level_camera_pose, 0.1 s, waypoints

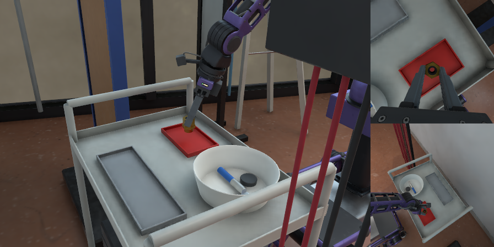R 16 420 824, -33 94 6, 17 0 98, 29. Camera 1273, 0 47 88, 100 -1 0
R504605456467594506517500598029

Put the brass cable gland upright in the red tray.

R504608456467594506517500599000
